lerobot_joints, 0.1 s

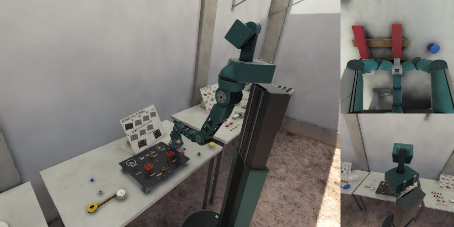R joints 57 16 71 -15 -50 -156, 309 -394 14, 0 0 -100, -25 97 0, 23, tips 0 -20 137, 17 10 137, -17 10 137. Torso joints 796. Base. Camera 395 870 899, -2 -91 -42, -100 1 4
{"j1.pos": 57.0, "j2.pos": 16.2, "j3.pos": 71.1, "j4.pos": -15.5, "j5.pos": -49.8, "j6.pos": -155.7, "grip.pos": 16, "thumb_x.pos": 0.0, "thumb_y.pos": -20.1, "thumb_z.pos": 137.0, "index_x.pos": 16.9, "index_y.pos": 9.7, "index_z.pos": 136.8, "middle_x.pos": -17.2, "middle_y.pos": 9.9, "middle_z.pos": 136.9, "t1.pos": 796.0, "forward.pos": 0.0, "left.pos": 0.0, "turn_left.pos": 0.0}

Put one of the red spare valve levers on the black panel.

{"j1.pos": 57.0, "j2.pos": 16.2, "j3.pos": 70.9, "j4.pos": -15.5, "j5.pos": -49.8, "j6.pos": -155.7, "grip.pos": 5, "thumb_x.pos": 0.0, "thumb_y.pos": -21.1, "thumb_z.pos": 136.0, "index_x.pos": 15.9, "index_y.pos": 8.7, "index_z.pos": 135.8, "middle_x.pos": -16.2, "middle_y.pos": 8.9, "middle_z.pos": 135.9, "t1.pos": 796.0, "forward.pos": 0.0, "left.pos": 0.0, "turn_left.pos": 0.0}
